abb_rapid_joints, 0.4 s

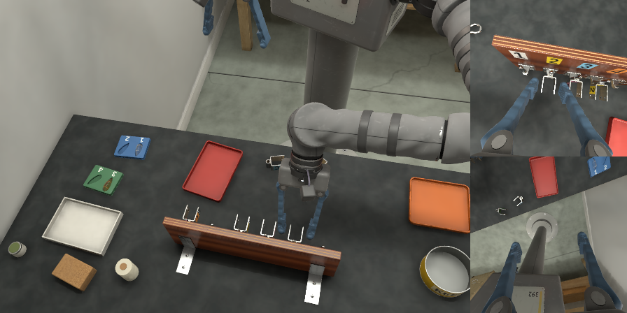R joints 112 34 -77 126 -103 123 -139, 327 -94 1162, 0 0 -100, 21 -98 0, 124. L joints 90 43 -103 117 -156 100 -110, 559 212 923, 46 18 -87, 37 -93 0, 46. Camera 857 361 1762, -38 -38 -85, -58 81 -10
T_ROB_R: MoveAbsJ [111.8,34.1,-76.5,125.5,-102.8,123.2,-138.9], vmax, fine, tool0;
T_ROB_R: g_MoveTo 124.0;
T_ROB_L: MoveAbsJ [90.3,43.4,-103.3,117.3,-156.5,99.7,-109.6], vmax, fine, tool0;
T_ROB_L: g_MoveTo 46.1;

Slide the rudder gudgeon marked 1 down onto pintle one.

T_ROB_L: MoveAbsJ [88.4,43.3,-103.7,115.2,-157.4,97.2,-109.3], vmax, fine, tool0;
